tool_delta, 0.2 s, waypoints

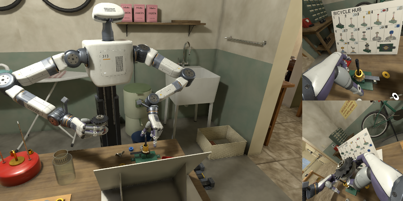R -232 472 758, 92 22 32, 32 4 -95, 32, tips 15 20 124, 24 66 125, 5 67 125, -10 43 56, -22 42 51. L -6 593 828, -36 89 -28, -62 0 79, 71, tips 15 12 123, 15 -105 124, 7 -44 74, -10 -40 66, -21 -39 59. Base. Camera 1470, 1 40 92, 100 -1 0

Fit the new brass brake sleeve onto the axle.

R500500499500500500485t504535488i498485495m500479490r500500500l501499501 L498497500501499499497t500495500i500505501m500500500r500500500l501500499 B500500500
